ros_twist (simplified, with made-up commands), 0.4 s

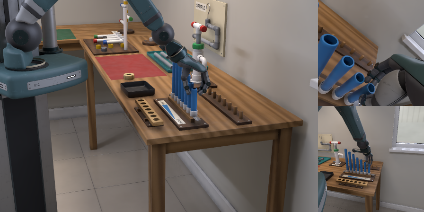R 426 431 921, 0 0 -100, 67 74 0, 24, tips 15 27 124, 24 66 125, 7 66 125. Base. Camera 1358 -743 1408, -64 68 -34, 73 69 0

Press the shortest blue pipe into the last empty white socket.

twist: {linear: {x: 0.000, y: -0.001, z: 0.050}, angular: {x: 0.00, y: 0.00, z: 0.00}}
gripper: {position: 0.015}
thumb: {thumb_x: 0.000, thumb_y: 0.011, thumb_z: 0.000}
index: {index_x: -0.003, index_y: -0.007, index_z: 0.003}
middle: {middle_x: 0.000, middle_y: -0.013, middle_z: 0.000}
cmd_vel: {linear: {x: 0.000, y: 0.000}, angular: {z: 0.000}}
